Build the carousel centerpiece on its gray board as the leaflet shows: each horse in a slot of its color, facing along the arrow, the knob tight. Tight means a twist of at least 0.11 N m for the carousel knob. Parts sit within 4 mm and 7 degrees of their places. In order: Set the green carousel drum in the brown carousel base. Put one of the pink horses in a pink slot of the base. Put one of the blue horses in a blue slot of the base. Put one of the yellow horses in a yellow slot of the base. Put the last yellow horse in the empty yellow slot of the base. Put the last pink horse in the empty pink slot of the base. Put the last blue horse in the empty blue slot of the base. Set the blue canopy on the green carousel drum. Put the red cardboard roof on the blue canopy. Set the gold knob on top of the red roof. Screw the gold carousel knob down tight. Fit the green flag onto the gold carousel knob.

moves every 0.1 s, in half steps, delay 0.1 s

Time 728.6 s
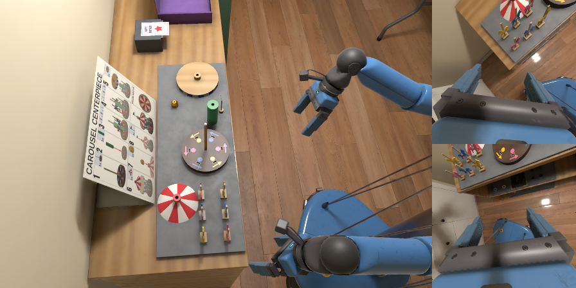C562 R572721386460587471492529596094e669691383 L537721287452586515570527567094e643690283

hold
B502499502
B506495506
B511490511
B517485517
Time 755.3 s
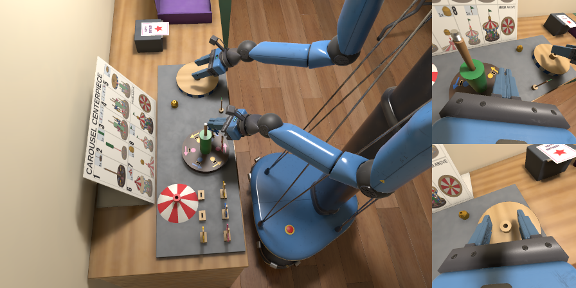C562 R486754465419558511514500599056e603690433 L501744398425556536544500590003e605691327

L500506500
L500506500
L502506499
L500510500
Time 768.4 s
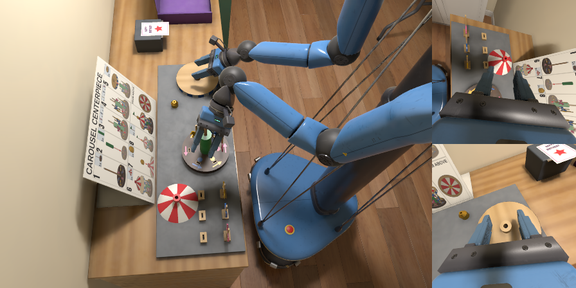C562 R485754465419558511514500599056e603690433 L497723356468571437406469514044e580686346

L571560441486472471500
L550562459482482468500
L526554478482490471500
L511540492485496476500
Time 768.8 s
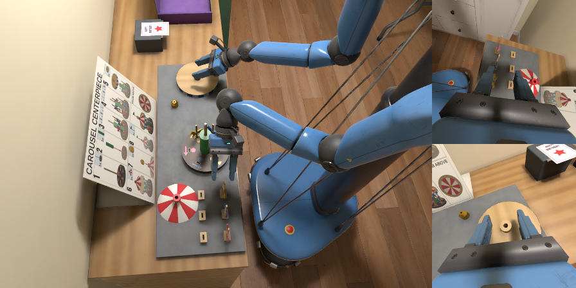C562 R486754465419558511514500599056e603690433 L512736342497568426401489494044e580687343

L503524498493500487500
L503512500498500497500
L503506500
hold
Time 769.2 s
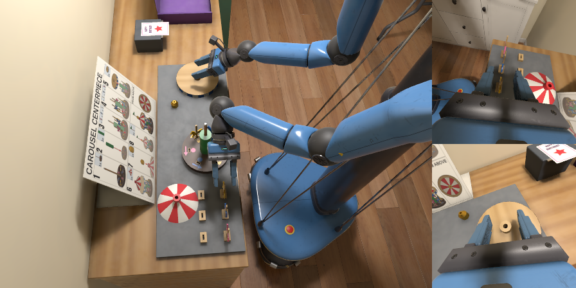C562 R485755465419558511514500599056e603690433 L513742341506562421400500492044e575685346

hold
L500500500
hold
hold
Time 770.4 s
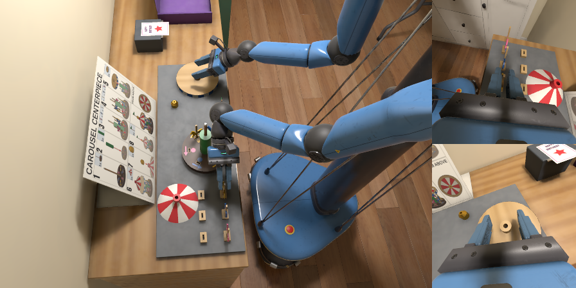C562 R486754465419558511514500599056e603690433 L513750341506561421400500492016e572683348

L502500499500500500500
hold
L500500500500500500484
hold
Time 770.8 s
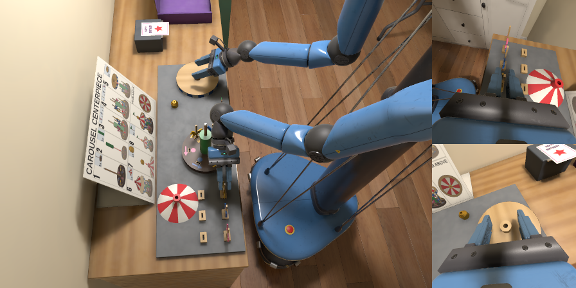C562 R486754465419558511514500599056e603690433 L513750341506562422400500493016e573684348

hold
hold
hold
hold
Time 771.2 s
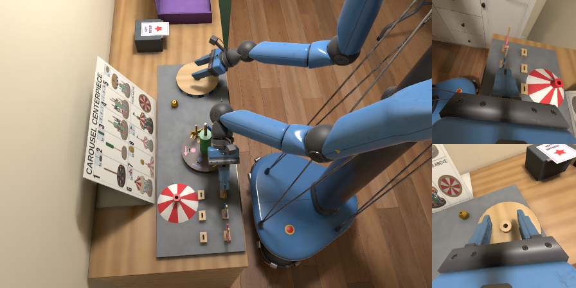C562 R486754465419558511514500599056e603690433 L513750341506562422400500493003e573684348

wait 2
L500488500
L500472500
L498456504500510500500
L495444511500522500500
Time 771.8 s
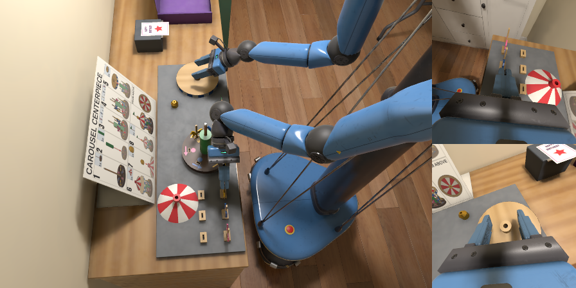C562 R486754465419558511514500599056e603690433 L513747342505562422400500493003e574684347

L489448523498538501500
L484460536497552500500
L481476548497560500500
L478488555500562500500
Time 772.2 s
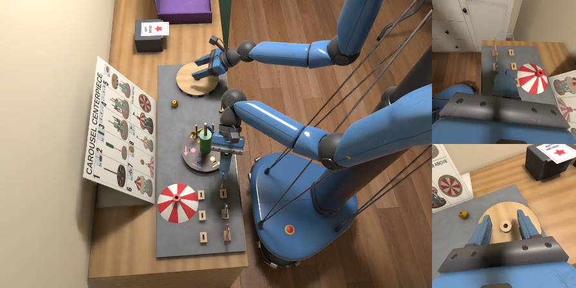C562 R486754465419558511514500599056e603690433 L511736346484562423402500521003e583687344

L479498557500562500500
L481506558500560500500
L481512563501558502500
L482518564501554502500
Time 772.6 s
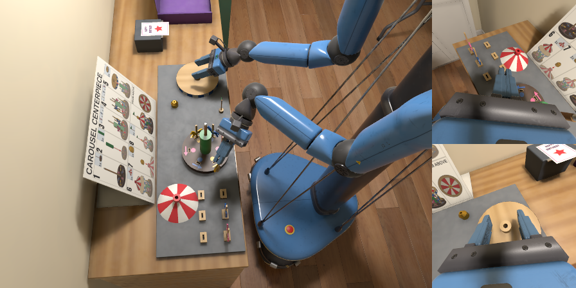C562 R486754465419558511514500599056e603690433 L506735359451562438422501563003e592689340

L489524550502538499500
L494526529502518499500
L498524514
L498520504500502500500
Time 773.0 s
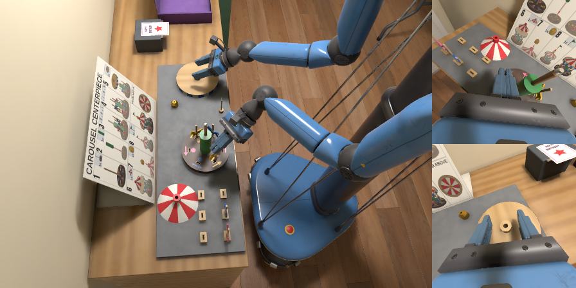C562 R486754465419558511514500599056e603690433 L504740370436562455443500582003e594690338

L500514500
hold
L502502499
hold
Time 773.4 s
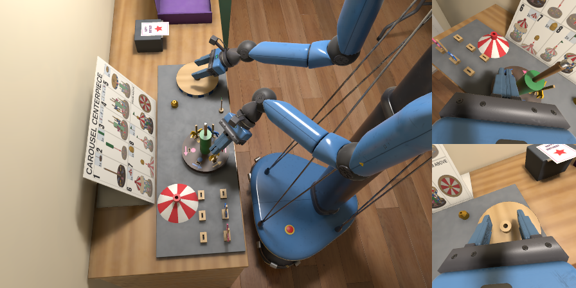C562 R486754465419558511514500599056e603690433 L504743371435562456444500583003e594690339

hold
hold
hold
L500502500
L500504500
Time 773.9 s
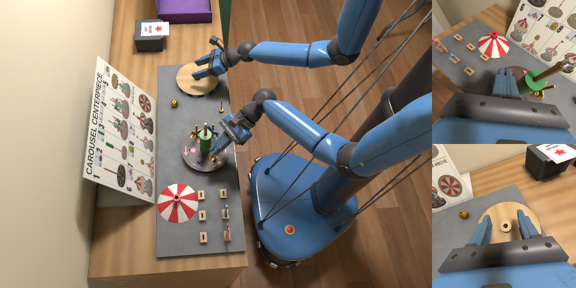C562 R486754465419558511514500599056e603690433 L504743370435562456444500583003e594690339

L500504500
L500504500501500502500
L500504500
L500506500
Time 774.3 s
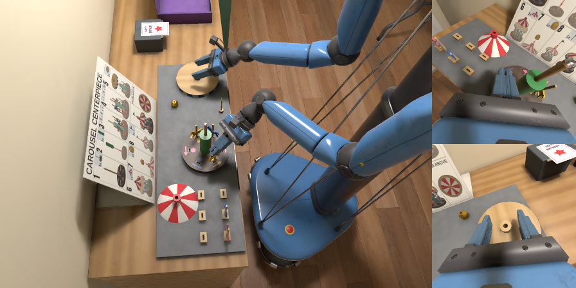C562 R486754465419558511514500599056e603690433 L504745370435562456444500583003e594690339

L500506500
L500506500
L500510500
L500512500
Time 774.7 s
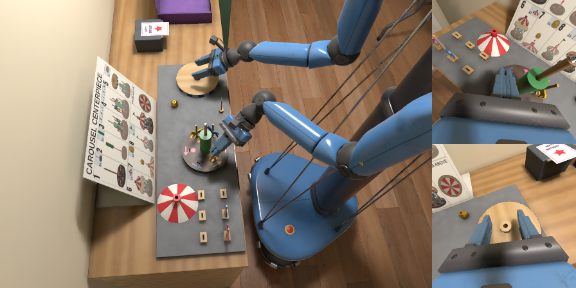C562 R486754465419558511514500599056e603690433 L504746371435562456444500583003e594690339

L500508500
L500506500
hold
hold
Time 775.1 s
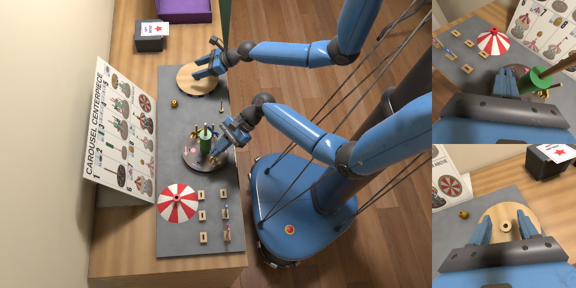C562 R486754465419558511514500599056e603690433 L504748371435562456444500583003e593690339

L500500500500500500513
hold
hold
hold
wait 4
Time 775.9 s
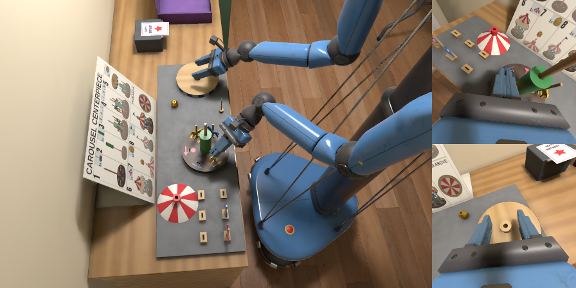C562 R486754465419558511514500599056e603690433 L504748371435562456444500583003e593690339

hold
hold
L500494500
L500482500
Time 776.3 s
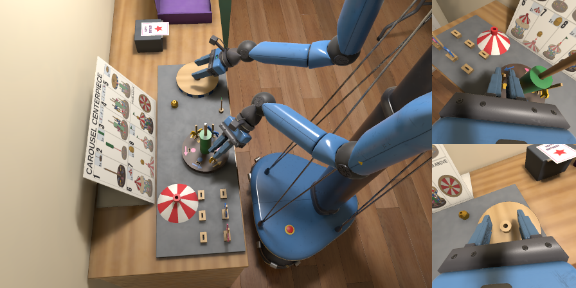C562 R486754465419558511514500599056e603690433 L504748371435562456444500583016e593690339

L500462497500498500528
L503442490500494500500
L505428472500484500500
L510424446498472501500
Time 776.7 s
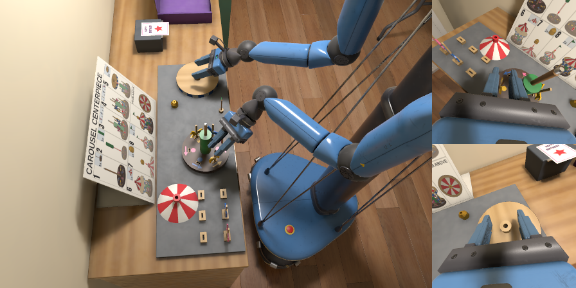C562 R486754465419558511514500599056e603690433 L504738369436562454441499581031e594690338

L515436418497458502500
L519458393497446502500
L524478379497440502500
L526494375494438502500
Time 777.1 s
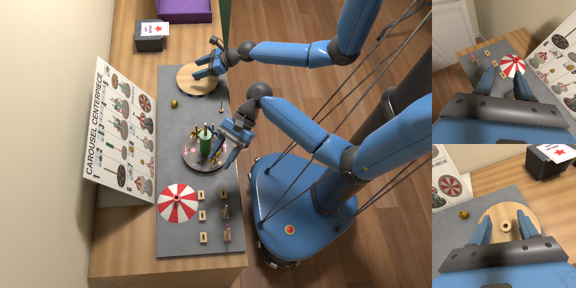C562 R486754465419558511514500599056e603690433 L507726349455561434417499556044e595690336

L528506374494436502500
L527516377494436502500
L526528382494444499500
L524540394496454498500
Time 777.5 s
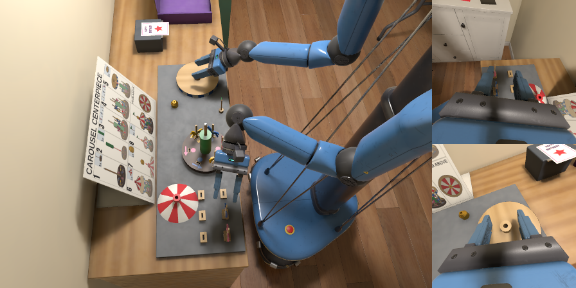C562 R486754465419558511514500599056e603690433 L513728322489558419401500513044e591690335

L518548418497468500500
L509550451498482501500
L505544476
L503532493
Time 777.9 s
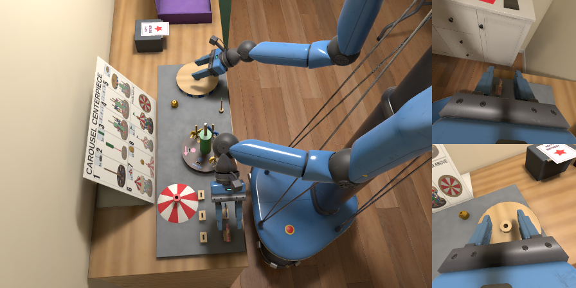C562 R486754465419558511514500599056e603690433 L516738307507557418400500492044e587689334

L502518499
L500508500
hold
hold
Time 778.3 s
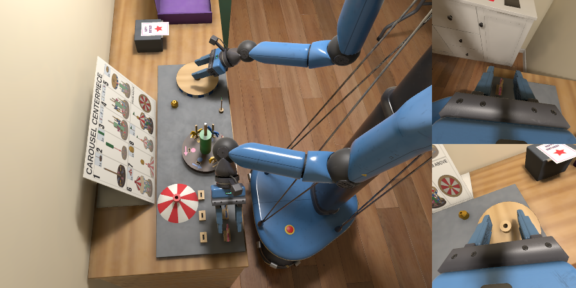C562 R486754465419558511514500599056e603690433 L516742306506556418400500492044e587689334

L500500500
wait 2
L500510500
L500520500500500500472
L500526500
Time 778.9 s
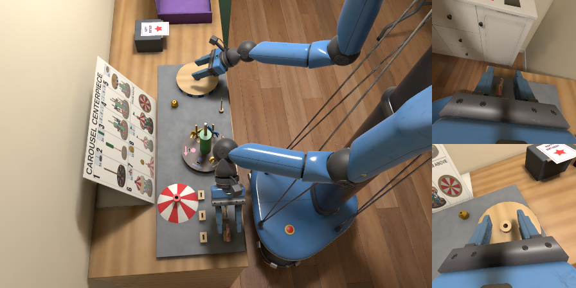C562 R486754465419558511514500599056e603690433 L516744306506556418400500492044e586689334

L501528502
L501522502
L500514500498500501500
hold
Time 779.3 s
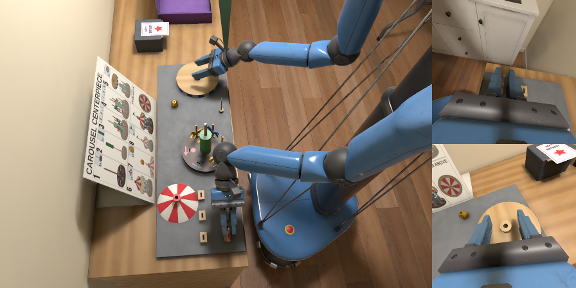C562 R486754465419558511514500599056e603690433 L516749306506556417400500492016e585689334

L500502500500500500500
hold
L500500500500500500484
hold
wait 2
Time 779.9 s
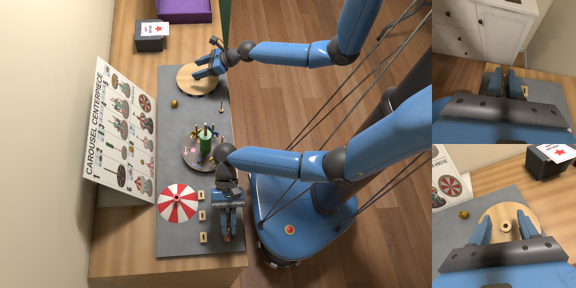C562 R486754465419558511514500599056e603690433 L516750306506556417400500492016e584689335

hold
hold
hold
hold
L502488499
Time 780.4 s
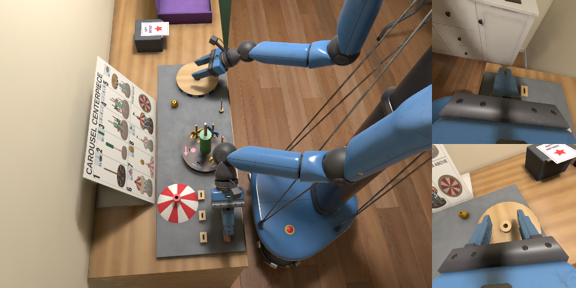C562 R486754465419558511514500599056e603690433 L516750306506556417400500492003e584689335

L500476500501500502500
L495460504504504512500
L486450508505512524500
L474450519501528529500
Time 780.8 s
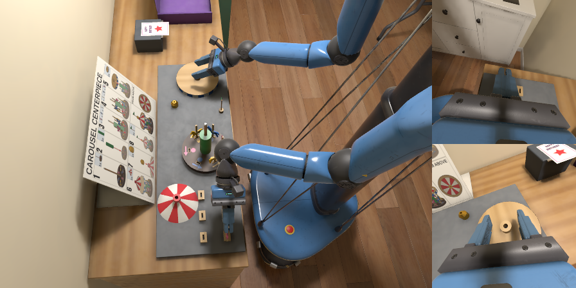C562 R485755465419558511514500599056e603690433 L515743307501558418400494495003e587689334

L459456529497544530500
L453468534493552527500
L451478535489556523500
L454486536486558518500
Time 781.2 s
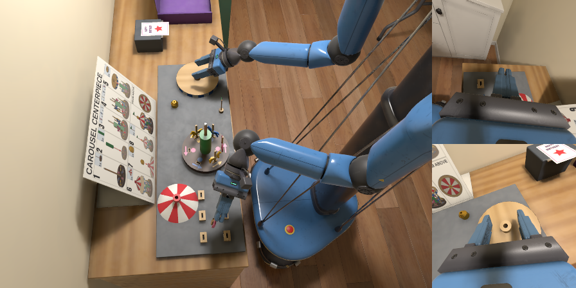C562 R486754465419558511514500599056e603690433 L506735313463552423407474527003e600691330

L457490536485560513500
L459494539484560512500
L460496541481560511500
L462498542480560510500
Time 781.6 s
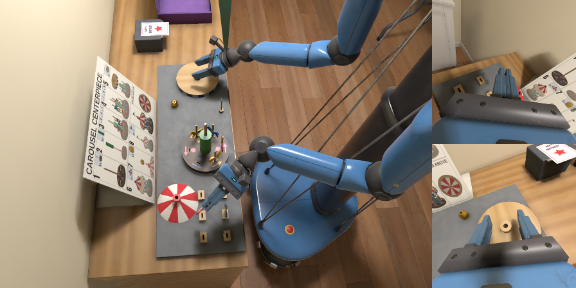C562 R486754465419558511514500599056e603690433 L497732322428539443431471567003e610690326

L461498545481558508500
L463500549480558507500
L466502552479560505500
L469504557480560502500
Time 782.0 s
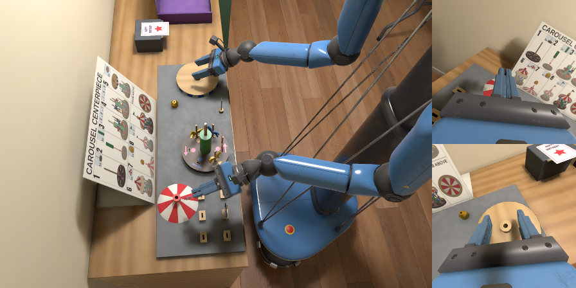C562 R486754465419558511514500599056e603690433 L488732332407527475469481593003e615690325

L473504559480558502500
L476502559480560502500
L480504561478560501500
L483506562477562499500
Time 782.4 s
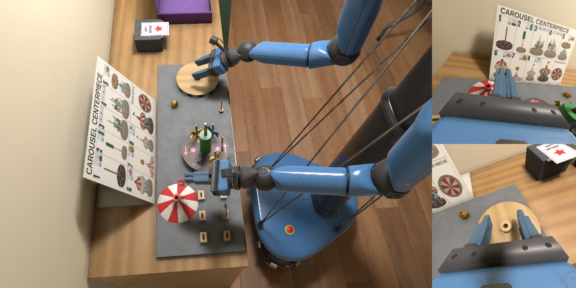C562 R486754465419558511514500599056e603690433 L483732345404524513513496599003e614690328

L487506561477562499500
L493508559479562498500
L498508558479562495500
L501508556478564494500
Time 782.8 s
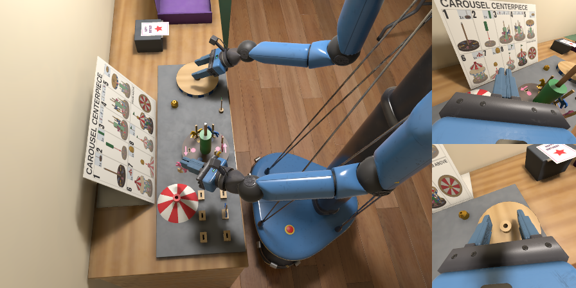C562 R486754465419558511514500599056e603690433 L480733359419530551556511582003e605691329

L503508555480564492500
L505508555480562490500
L507510557481562487500
L504512564484560482500
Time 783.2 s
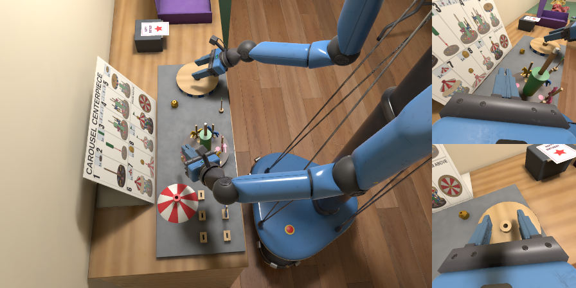C562 R486754465419558511514500599056e603690433 L482735371452544576588517545003e589690329

L504516566486556478500
L503522555491540477500
L503524538495522479500
L504522519498510487500
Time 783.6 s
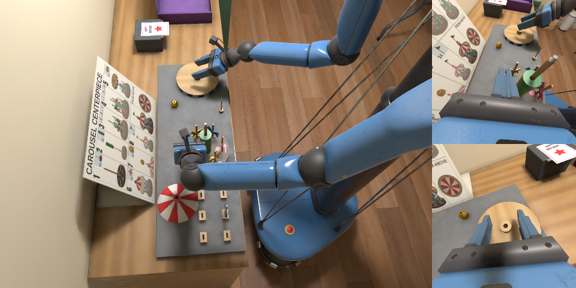C562 R485755465419558511514500599056e603690433 L482740384489554583599505511003e567683331

L504516505500504493500
L502510499
L499504498
L500504500
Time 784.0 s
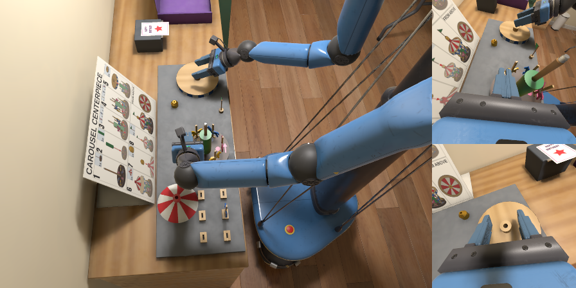C562 R486754465419558511514500599056e603690433 L483743385494555583600500507003e560680332

hold
hold
hold
hold
hold
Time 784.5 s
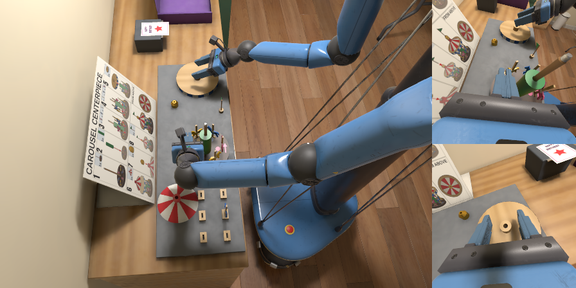C562 R486754465419558511514500599056e603690433 L483743385494555583600500507003e560680332

hold
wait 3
L502502499
L502504499
L500504500
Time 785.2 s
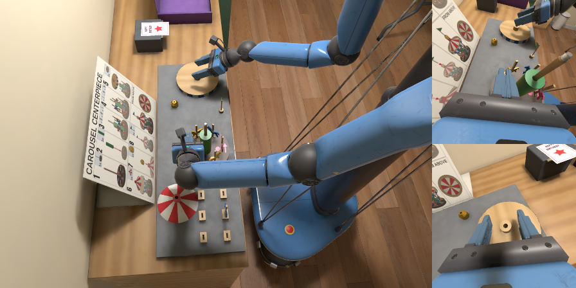C562 R486754465419558511514500599056e603690433 L483744385494555583600500507003e560680332

L500504500
L500506500
L500506500498498501500
L500506500
